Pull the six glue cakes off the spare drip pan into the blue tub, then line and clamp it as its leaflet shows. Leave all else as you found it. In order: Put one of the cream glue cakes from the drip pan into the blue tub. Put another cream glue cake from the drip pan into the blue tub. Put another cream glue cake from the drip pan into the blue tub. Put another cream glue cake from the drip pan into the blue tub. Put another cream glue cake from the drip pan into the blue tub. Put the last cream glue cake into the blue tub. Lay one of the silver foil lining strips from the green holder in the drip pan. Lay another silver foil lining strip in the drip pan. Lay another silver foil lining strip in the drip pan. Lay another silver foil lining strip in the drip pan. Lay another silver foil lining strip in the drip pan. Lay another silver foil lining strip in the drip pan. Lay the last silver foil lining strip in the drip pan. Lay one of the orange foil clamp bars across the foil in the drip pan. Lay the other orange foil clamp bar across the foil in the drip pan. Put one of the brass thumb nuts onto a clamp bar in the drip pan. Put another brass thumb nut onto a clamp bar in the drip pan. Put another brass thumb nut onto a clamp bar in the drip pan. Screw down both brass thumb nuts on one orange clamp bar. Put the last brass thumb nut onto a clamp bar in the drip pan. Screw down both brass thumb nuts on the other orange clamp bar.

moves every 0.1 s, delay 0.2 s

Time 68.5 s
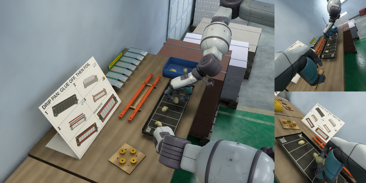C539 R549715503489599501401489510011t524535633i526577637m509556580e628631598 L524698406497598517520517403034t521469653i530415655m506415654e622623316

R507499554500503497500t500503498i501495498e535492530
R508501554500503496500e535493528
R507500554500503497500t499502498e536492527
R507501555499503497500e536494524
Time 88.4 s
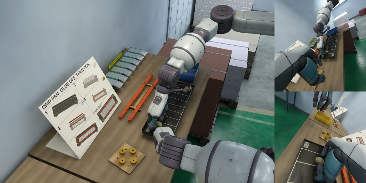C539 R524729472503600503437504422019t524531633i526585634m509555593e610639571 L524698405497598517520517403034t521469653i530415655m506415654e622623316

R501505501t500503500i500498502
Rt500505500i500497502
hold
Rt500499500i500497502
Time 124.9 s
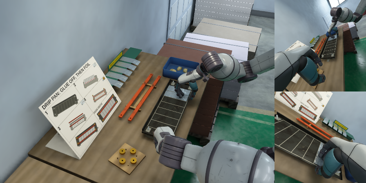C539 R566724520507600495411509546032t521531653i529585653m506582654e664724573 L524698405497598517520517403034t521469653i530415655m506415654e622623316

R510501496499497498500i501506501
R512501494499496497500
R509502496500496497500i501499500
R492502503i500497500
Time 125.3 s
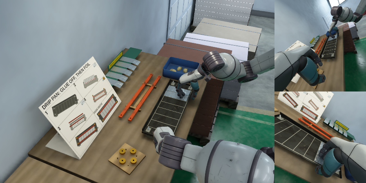C539 R569723519509599495410510543038t521531654i530592655m506586654e665724573 L524698405497598517520517403034t521469653i530415655m506415654e622623316

R475502511i500496500
R467502515500500500500i500498500
R466502515501500502500e487490505
R468501514502500504500i500501501e490491506
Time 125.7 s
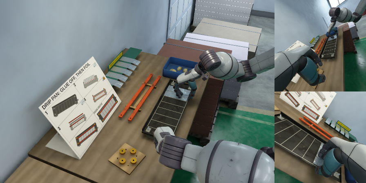C539 R564723521511599495409512540036t521530654i530587654m506586654e663722573 L524698405497598517520517403034t521469653i530415655m506415654e622623316

R470497513502500506500e492492504
R478484509e488490503
R487473506e485487502
R495480503i500499500
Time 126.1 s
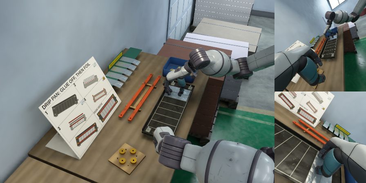C539 R550723527506600497409507540036t521530654i530587655m506586654e658718574 L524698405497599517520517403034t521469653i530415655m506415654e622623316

R499493501i500499499
hold
R500500500
R498499504501500502500
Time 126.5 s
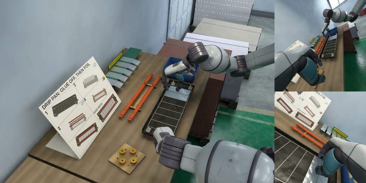C539 R548716528505600497409506540036t521530654i530586655m506586654e654715575 L524698405497598517520517403034t521469653i530415655m506415654e621623316

R490497520503500507500
R483494536505500512500
R480493543506500514500
R480493544506500515500
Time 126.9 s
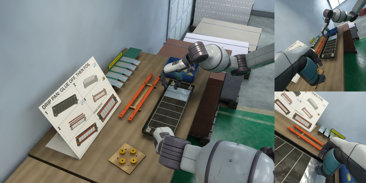C539 R545715534498600501409498540036t521530654i530586654m506586654e655714577 L524698405497598517520517404034t521469653i530415655m506415654e622623316

R479493544506500516500e521496524
R479493544506500516500
R479493544506500516500
R479493544506500516500
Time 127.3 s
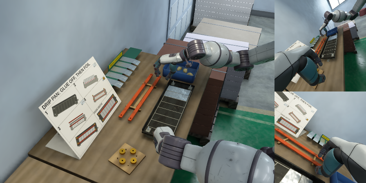C539 R535711553477597510411475539036t521530654i530586654m506586654e663713587 L524698405497598517520517403034t521469653i530415655m506415654e622623316

R479493544507500516500
R479494544507500515500e516498512
R479494544506500516500e514499511
R478494544506500516500e512501507
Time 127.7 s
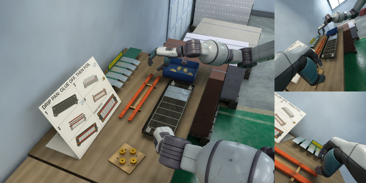C539 R526707573457588519419453535036t521530654i530586654m506586654e670712593 L524698405497598517520517403034t521469653i530415655m506415654e622623316

R478495544506500516500e509504502
R480493540506500515500e506504498
R489498524504500509500
hold
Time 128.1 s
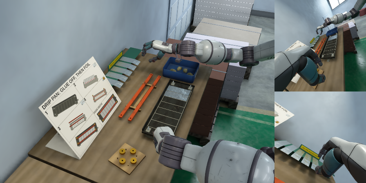C539 R516704592439575527432434530036t521530654i530586654m506586654e675711597 L524698405497598517520517403034t521469653i530415655m506415654e622623316

hold
hold
hold
hold
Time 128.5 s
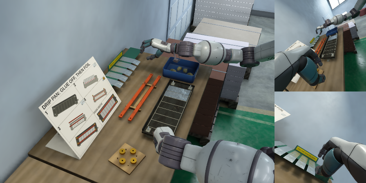C539 R514703596436571529435429528036t521530654i530586654m506586654e676712596 L524698405497598517520517403034t521469653i530415655m506415654e622623316

R490516504
R482532508
R478539509
R479534509e487506485
R482523508e487502489
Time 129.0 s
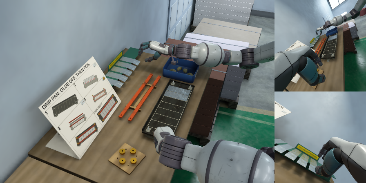C539 R510710597435571528435430529036t521530654i530586654m506586654e674714593 L524698405497599517520517403034t521469653i530415655m506415654e622623316

R485514507e487499492
R485512507e487498494
R484511507t500503499i500499500m500499500e488497495
R489509505t500506499i500496500m500496500e493499498
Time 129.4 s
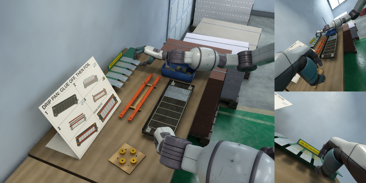C539 R503718601435570529436429528036t521530654i530586654m506586654e668715588 L525698405496598517520517403034t521469653i530415655m506415654e621623316

R497505502e499500501
R502503500t500503500i500496500m500496500e503501502
R503501500t500502500i500496500m500496500e503500502
R503500500t500502500i500496500m500496500e503500502
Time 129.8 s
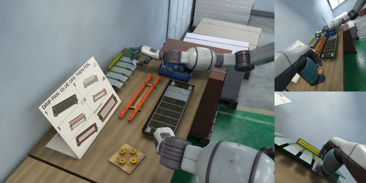C539 R499719602435570529436429528028t521535653i530583654m506583654e665714588 L525698405497598517520517403034t521469653i530415655m506415654e621624316

R503499500t500503500i500496500m500496500e503500503
R504499500i500496500m500496500e503499503
R504498499t500503500i500496500m500496500e503499502
R503496499t500503500i500496500m500496500e502499502
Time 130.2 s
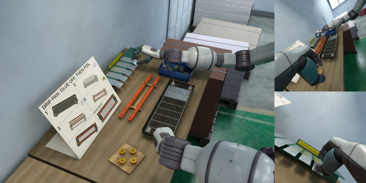C539 R499717602435571529436429528021t522537653i530578654m506579654e666713589 L524698405497598517520517404034t521469653i530415655m506415654e621623316

R502496499t500503500i500496500m500496500e501499502
R501497499t500503500i500496500m500496500e501499502
Rt500503500i500496500m500496500e500499501
Rt499503500i500495500m500496500
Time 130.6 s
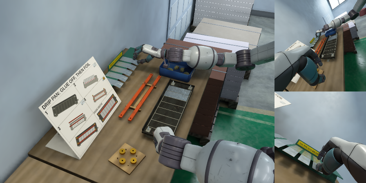C539 R501716602435571529435429529013t522541653i530573654m506574654e667713590 L524698406497598517520517403034t521469653i530415655m506415654e621623316

Rt499503500i500495500m500496500
Rt500503500i500495500m500496500
Rt500504500i500496500m500495500
Rt500504500
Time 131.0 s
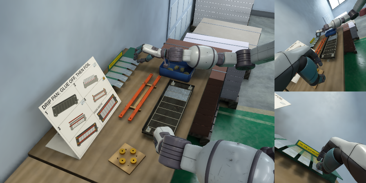C539 R501716602435571529435429529004t521544653i530568655m506569654e667713590 L524698405497598517520517403034t521469653i530415655m506415654e622623316

Rt500504500m500498500
Rt500504500
Rt500501500i500498499
Rt500504498i499496498m500498499
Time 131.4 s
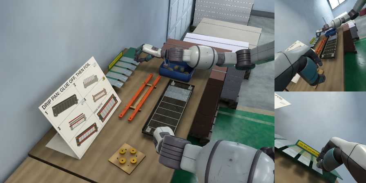C539 R501716602435571529435429529000t521549653i530565655m506564654e667713590 L524698405497598517520517403034t521469653i530415655m506415654e622623316

R501501500t501509497i499493497m500497499
Rt500503499i500498499m500499500
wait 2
R512488495t501500500i500499500m500503500
R525476490t501492501i500508501m500511501
